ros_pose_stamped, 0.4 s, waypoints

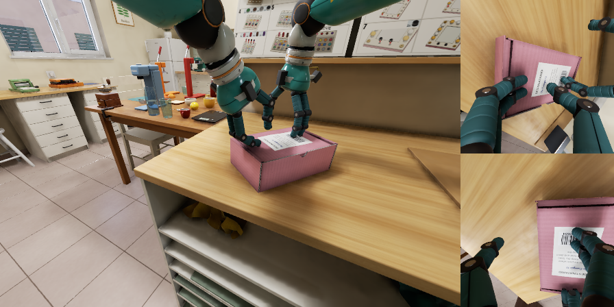R 627 -271 921, 16 3 -99, -97 -20 -17, 110, tips 0 -64 146, 12 63 146, -12 64 146. L 543 -171 928, 20 -53 -82, 29 -77 57, 30, tips 0 24 146, 12 -23 147, -12 -24 147. Base. Head -13 28. Camera 197 -20 1068, 86 -20 -47, -23 -97 0
right_pose: {position: {x: 0.6271, y: -0.2714, z: 0.9207}, orientation: {x: -0.773, y: 0.628, z: -0.055, w: 0.062}}
right_gripper: {position: 0.1099}
right_thumb: {thumb_x: 0.0000, thumb_y: -0.0638, thumb_z: 0.1457}
right_index: {index_x: 0.0115, index_y: 0.0628, index_z: 0.1464}
right_middle: {middle_x: -0.0115, middle_y: 0.0636, middle_z: 0.1465}
left_pose: {position: {x: 0.5434, y: -0.1709, z: 0.9285}, orientation: {x: 0.939, y: 0.169, z: 0.053, w: 0.294}}
left_gripper: {position: 0.0302}
left_thumb: {thumb_x: 0.0000, thumb_y: 0.0237, thumb_z: 0.1458}
left_index: {index_x: 0.0115, index_y: -0.0234, index_z: 0.1467}
left_middle: {middle_x: -0.0115, middle_y: -0.0238, middle_z: 0.1471}
base: {forward: 0.0000, left: 0.0000, turn_left: 0.000}
head: {pan: -0.228, tilt: 0.488}

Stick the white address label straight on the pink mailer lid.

right_pose: {position: {x: 0.6256, y: -0.2655, z: 0.9338}, orientation: {x: -0.773, y: 0.628, z: -0.058, w: 0.064}}
right_gripper: {position: 0.1082}
right_thumb: {thumb_x: 0.0000, thumb_y: -0.0637, thumb_z: 0.1458}
right_index: {index_x: 0.0115, index_y: 0.0629, index_z: 0.1468}
right_middle: {middle_x: -0.0115, middle_y: 0.0603, middle_z: 0.1474}
left_pose: {position: {x: 0.5306, y: -0.1376, z: 0.9589}, orientation: {x: 0.939, y: 0.169, z: 0.052, w: 0.294}}
left_gripper: {position: 0.0592}
left_thumb: {thumb_x: 0.0000, thumb_y: 0.0392, thumb_z: 0.1458}
left_index: {index_x: 0.0115, index_y: -0.0380, index_z: 0.1468}
left_middle: {middle_x: -0.0115, middle_y: -0.0381, middle_z: 0.1471}
base: {forward: -0.0001, left: 0.0000, turn_left: 0.000}
head: {pan: -0.227, tilt: 0.488}
